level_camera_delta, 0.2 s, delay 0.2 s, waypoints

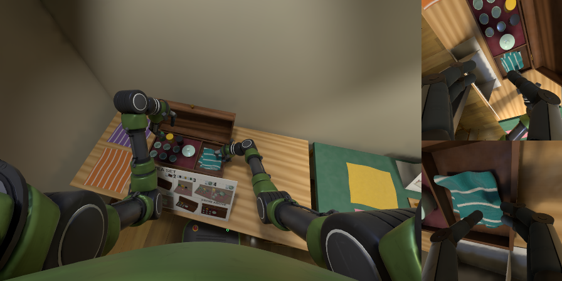R 65 956 422, -30 95 7, 93 31 -22, 27, tips 0 -23 145, 12 21 146, -12 22 146. L -195 612 409, 0 100 0, 68 0 73, 49, tips 0 33 145, 12 -33 147, -12 -32 147. Base. Head 3 60. Camera 1030, 0 87 49, 100 0 0

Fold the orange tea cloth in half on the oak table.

R520410500496506486513t500494500i500507500m500507500 L500500500500501499501t500500500i500500500m500500500 B500500500 E500500
